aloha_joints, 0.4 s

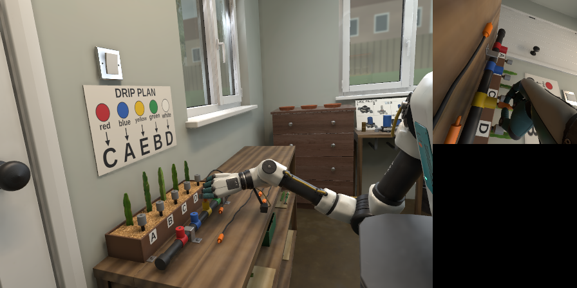R joints 25 21 106 61 -44 -101, 659 -233 83, 94 -6 -34, 14 97 22, 1, tips 16 35 106, 19 57 108, 6 45 63, -10 43 55, -22 42 51. Torso joints 188. Base. Camera 206 465 409, 47 -86 -18, -88 -47 -8
[0.433, 0.358, 1.853, 1.072, -0.774, -1.769, 0.01, 0.016, 0.035, 0.106, 0.019, 0.057, 0.108, 0.006, 0.045, 0.063, -0.010, 0.043, 0.055, -0.022, 0.042, 0.051, 0.188, 0.000, 0.000, 0.000]

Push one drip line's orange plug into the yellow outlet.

[0.411, 0.371, 1.793, 1.210, -0.704, -1.807, 0.00, 0.021, 0.060, 0.088, 0.024, 0.033, 0.089, 0.006, 0.045, 0.063, -0.010, 0.044, 0.055, -0.022, 0.042, 0.051, 0.187, 0.000, 0.000, 0.000]
